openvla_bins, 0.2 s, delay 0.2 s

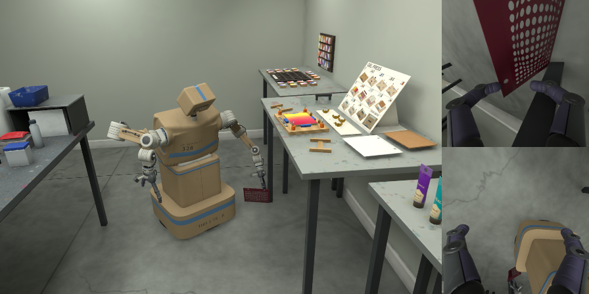R -366 244 1687, -2 87 50, -66 -39 65, 126, tips 0 -87 138, 0 87 138. L 329 319 2412, 21 96 -20, 24 14 96, 46, tips 0 31 130, 0 -31 131. Base. Camera 1412, -6 -92 -40

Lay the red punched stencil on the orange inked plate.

128 128 128 128 128 128 255 128 128 128 128 128 128 128 128 128 128 128 128 61 128 128 128 128 128 128 128 128 128
